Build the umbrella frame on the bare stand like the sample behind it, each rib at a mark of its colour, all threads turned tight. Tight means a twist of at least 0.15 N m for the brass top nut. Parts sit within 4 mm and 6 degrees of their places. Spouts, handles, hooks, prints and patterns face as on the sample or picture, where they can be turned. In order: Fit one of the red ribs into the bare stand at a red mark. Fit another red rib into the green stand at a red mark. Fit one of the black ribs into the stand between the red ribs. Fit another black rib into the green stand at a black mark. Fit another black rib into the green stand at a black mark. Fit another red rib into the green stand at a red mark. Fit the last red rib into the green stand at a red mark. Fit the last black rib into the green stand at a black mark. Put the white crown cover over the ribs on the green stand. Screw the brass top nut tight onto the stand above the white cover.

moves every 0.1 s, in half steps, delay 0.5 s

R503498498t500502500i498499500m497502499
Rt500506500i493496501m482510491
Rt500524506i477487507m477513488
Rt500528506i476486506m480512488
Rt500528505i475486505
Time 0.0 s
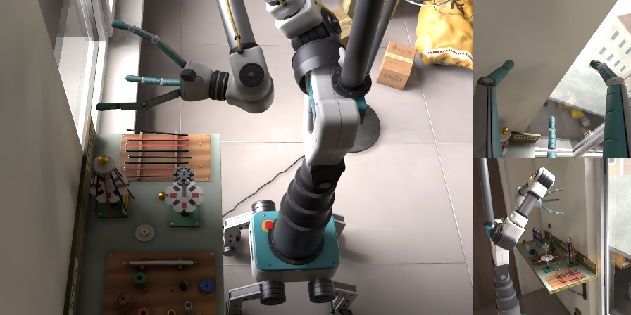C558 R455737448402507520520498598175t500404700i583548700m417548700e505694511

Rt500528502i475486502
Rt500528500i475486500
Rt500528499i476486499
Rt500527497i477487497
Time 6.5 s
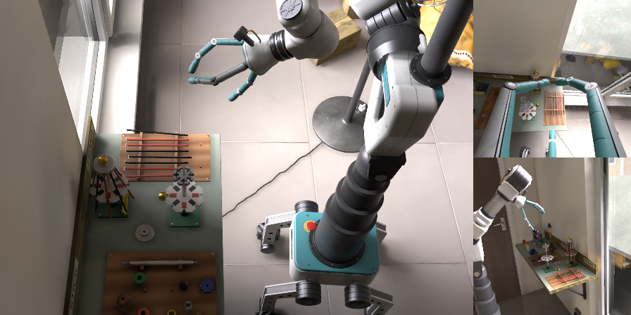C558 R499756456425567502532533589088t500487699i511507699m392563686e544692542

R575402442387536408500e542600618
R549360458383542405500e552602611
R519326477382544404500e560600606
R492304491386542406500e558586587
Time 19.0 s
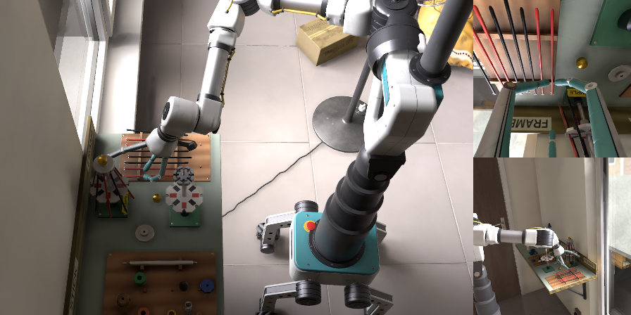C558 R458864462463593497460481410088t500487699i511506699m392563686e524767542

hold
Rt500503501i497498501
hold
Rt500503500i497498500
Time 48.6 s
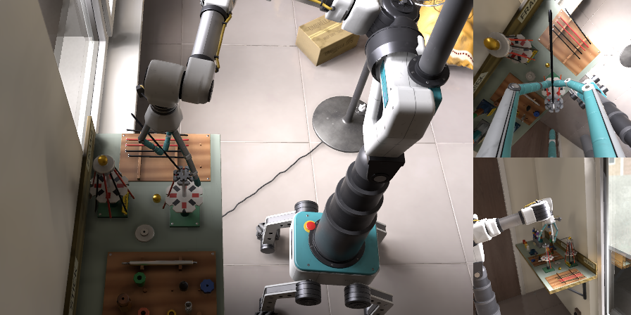C558 R476811446495600505596503526080t500493700i507505700m392563686e519734526

R500524500
R500532500
R502538496
R506542494
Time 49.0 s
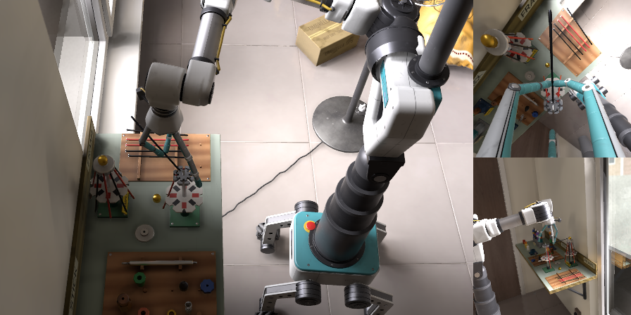C558 R476814446495600505596503527080t500493700i507505700m392563686e519735526

R509544492
R511544491
R515542486e496516490
R517540482e498518492
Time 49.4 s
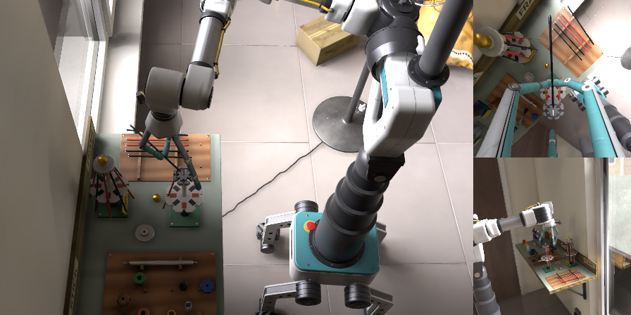C558 R476819447495600505596503527080t500493700i507504700m392563686e519738526

R522536479e496516486
R524534478
R522526479
R520518483
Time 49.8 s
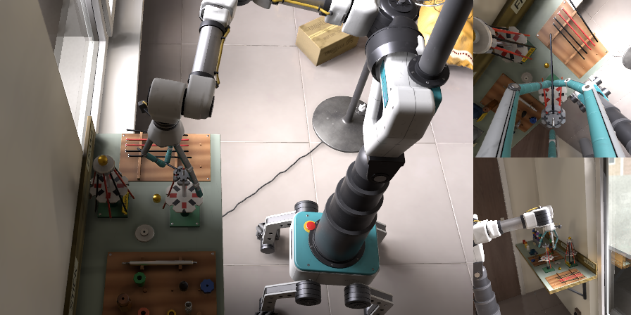C558 R477827445495600505596503527080t500493700i507504700m392563686e518742525

hold
hold
hold
hold
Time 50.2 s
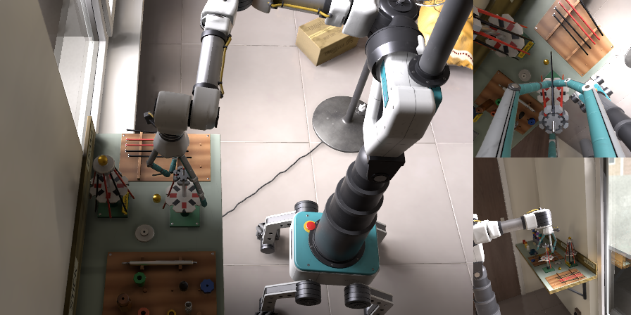C558 R481833442495600505596503527080t500493700i507504700m392563686e517745523

Rt500498499i503502499
hold
Rt500498499
Rt500496500i504502501
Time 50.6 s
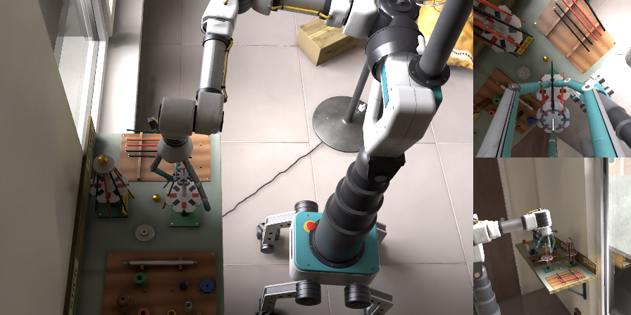C558 R482834441495600505596503527080t500494699i507504700m392563686e517745522

Rt500495501i502501501
hold
hold
hold
Ri500499500
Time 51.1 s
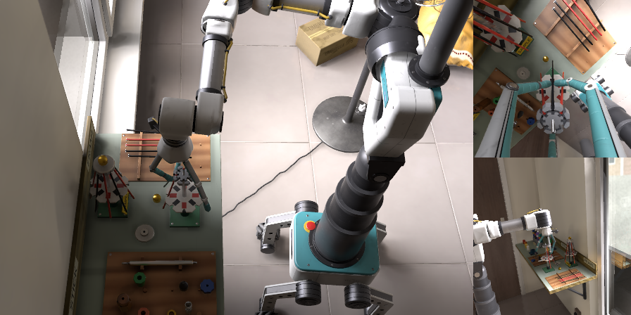C558 R482834441495600505596503527084t500491698i510506699m392563686e517745522

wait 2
R498490501
R493478504
R483452515500504500500
R476430526499512498500
R471422537496530498500
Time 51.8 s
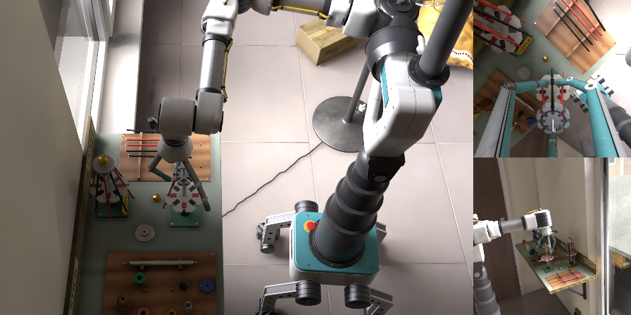C558 R482834441495600505596503527088t500487699i512506700m392563686e517745523

R471430544492550495500
R468454550489572493500e512480547
R469476557486586492500
R470490558484592493500
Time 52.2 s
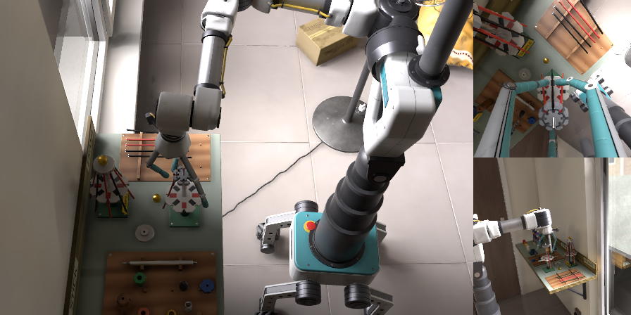C558 R480828443496600504597503524088t500487699i512506700m392563686e518742524

R471496560483594496500
R471498560483596499500e522506571
R471498560482596502500
R473498559483596503500
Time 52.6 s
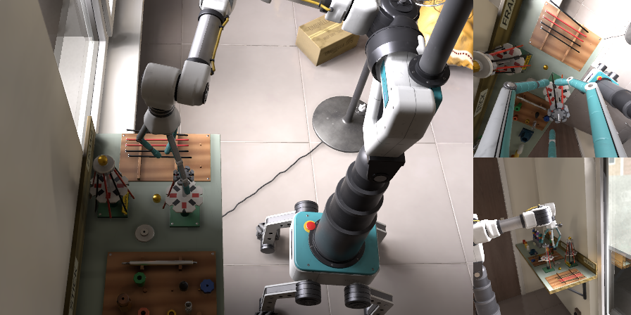C558 R474819451500600499599500488088t500487699i512506700m392563686e520738532

R475502558483596506500
R476516557484596508500e534510571
R478534556486596511500e532518563
R479564550487596513500
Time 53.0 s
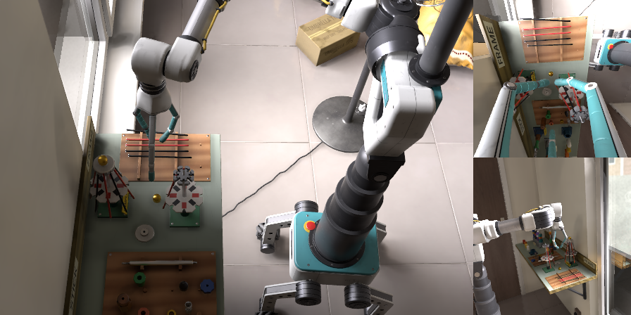C558 R469818461498599489577495437088t500487699i512506700m392563686e524739544

R483590541490594513500
R490612525491594515500
R496622512493590516500
R503626501495574515500
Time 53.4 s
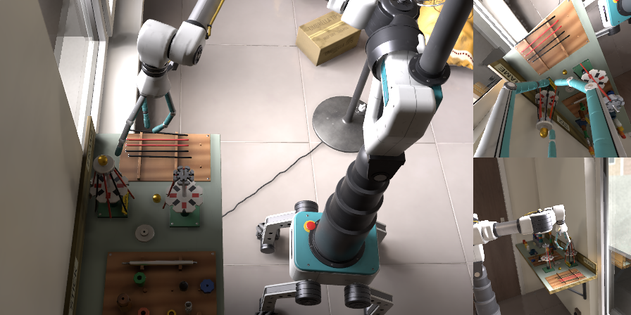C558 R464821472486598484532489406088t500487699i512506700m392563686e529741556

R504624495498556513500e490578476
R502614496500534507500
R503598498500518504500
R503568498
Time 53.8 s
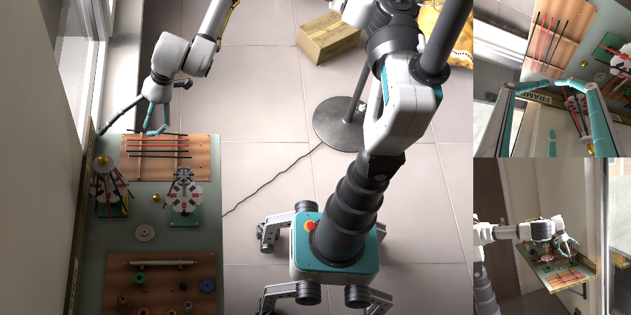C558 R460838478471595491479485403088t500487699i512506700m392563686e531752560

R504542500
R502518499
hold
hold
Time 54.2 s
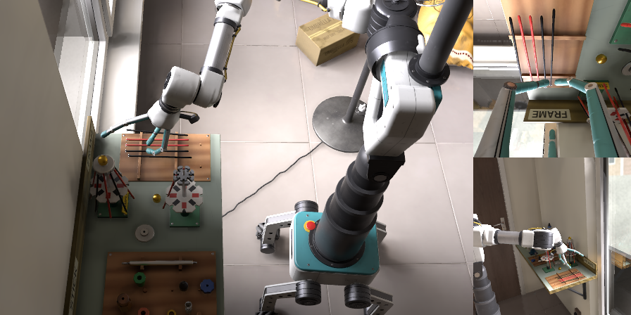C558 R460858478465594499456482412088t500487699i512506700m392563686e529764555

hold
R502506499
R502516499500502500500
R501520494
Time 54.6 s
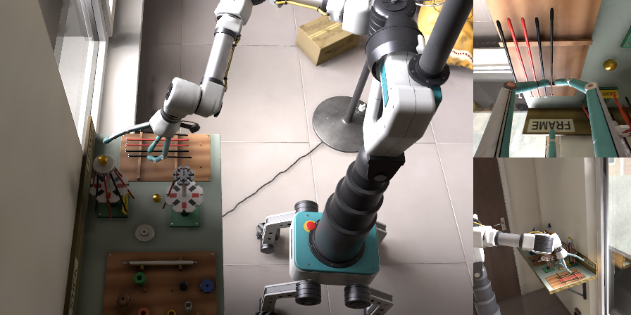C558 R460864478464593499455482412088t500487699i512506700m392563686e529768554

R502518492
R502510492
hold
hold
hold
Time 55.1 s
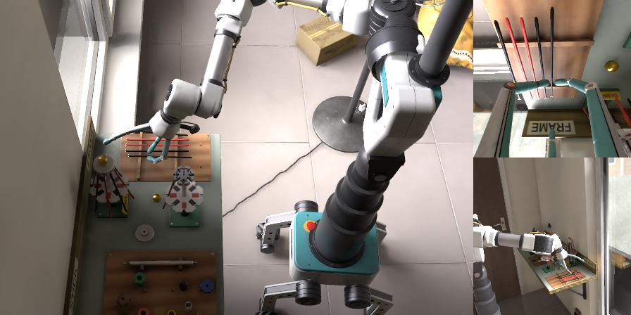C558 R460866478464593500455482413088t500487699i512506700m392563686e529769554

Rt500503500i497498500
hold
Ri496498500
Rt500503500i496498500
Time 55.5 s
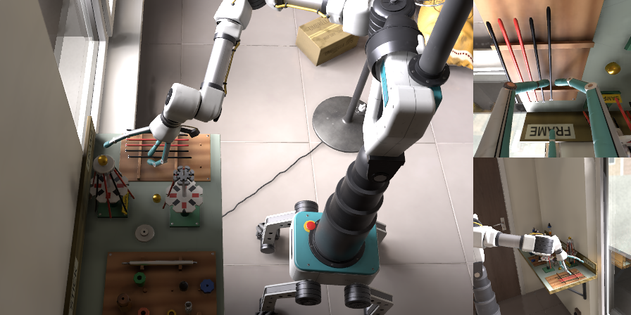C558 R460868477464593500454482413088t500487699i512506700m392563686e529770553

Rt500504500
hold
Rt500504500i496498499
Rt500504500i495496498
Ri494495497
